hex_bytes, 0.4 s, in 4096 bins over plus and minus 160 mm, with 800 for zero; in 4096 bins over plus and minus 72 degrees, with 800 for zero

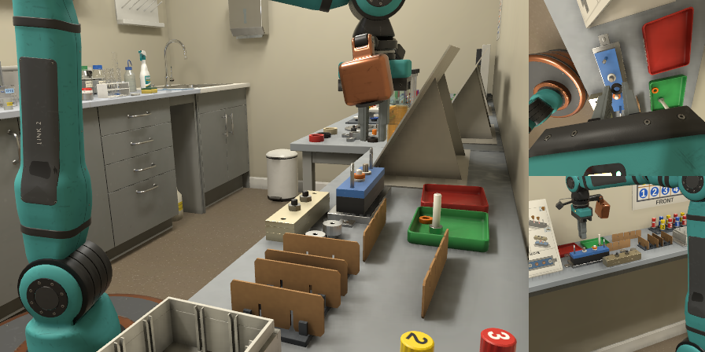R 181 122 766, 0 100 0, 90 0 -43, 19. Camera 244, -1 24 97, 100 4 0

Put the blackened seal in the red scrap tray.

806BBE744802800854DF7
